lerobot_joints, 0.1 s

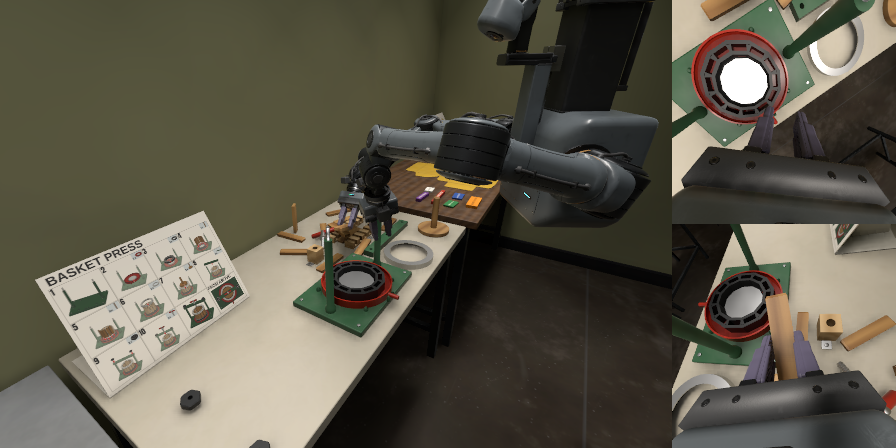R joints 86 56 -103 95 -31 21 -115, 572 -176 138, 24 72 -65, 95 -32 0, 29. L joints 110 25 -106 101 -65 26 -82, 457 38 217, -13 -26 -96, -94 -28 20, 30. Torso joints 349. Base. Camera 516 904 664, 7 -90 -44, -100 -7 -2
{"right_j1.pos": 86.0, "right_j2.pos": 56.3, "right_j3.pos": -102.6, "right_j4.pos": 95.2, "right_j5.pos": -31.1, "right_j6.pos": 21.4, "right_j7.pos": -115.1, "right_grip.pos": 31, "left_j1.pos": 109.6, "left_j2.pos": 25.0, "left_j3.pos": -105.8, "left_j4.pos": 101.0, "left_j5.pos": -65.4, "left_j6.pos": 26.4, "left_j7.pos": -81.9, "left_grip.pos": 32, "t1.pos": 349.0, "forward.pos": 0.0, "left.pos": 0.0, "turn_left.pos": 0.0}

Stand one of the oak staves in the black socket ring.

{"right_j1.pos": 80.3, "right_j2.pos": 59.2, "right_j3.pos": -99.5, "right_j4.pos": 97.4, "right_j5.pos": -20.8, "right_j6.pos": 22.4, "right_j7.pos": -114.3, "right_grip.pos": 0, "left_j1.pos": 107.8, "left_j2.pos": 21.9, "left_j3.pos": -104.4, "left_j4.pos": 92.6, "left_j5.pos": -65.6, "left_j6.pos": 30.0, "left_j7.pos": -77.6, "left_grip.pos": 32, "t1.pos": 349.0, "forward.pos": 0.1, "left.pos": 0.2, "turn_left.pos": 0.0}
